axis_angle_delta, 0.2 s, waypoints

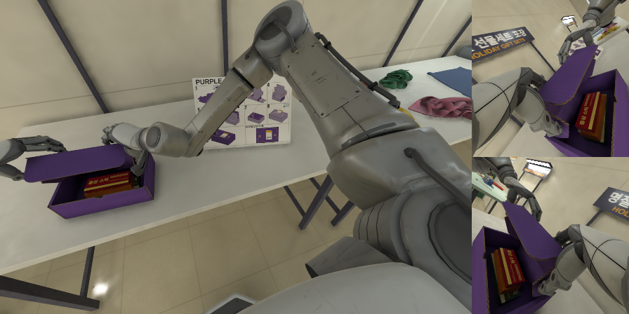R 657 84 977, 45 29 -85, 67 52 53, 87, tips 10 -1 133, 25 102 136, 7 102 135, -12 102 131. L 698 277 977, 29 -44 -85, -39 76 -53, 81, tips 11 -2 134, 24 -98 136, 6 -100 135, -12 -95 132. Base. Head -27 46. Camera 127 -36 1386, 61 -32 -72, -46 -89 0

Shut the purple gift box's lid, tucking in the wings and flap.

right position: -1.1 0.0 -2.5; rotation: -0.25 -0.97 -0.03 0.6; gripper: 8.6; thumb: 0.0 0.1 0.0; index: 0.0 0.0 0.0; middle: 0.0 0.0 0.0; ring: 0.0 0.0 0.0
left position: -0.9 0.5 -2.5; rotation: -0.54 -0.81 -0.24 0.8; gripper: 8.0; thumb: -0.1 -0.1 0.0; index: 0.0 0.2 0.0; middle: 0.0 0.0 0.0; ring: 0.0 0.0 0.0
base: -0.1 0.0 0.0
head: 0.1 0.0
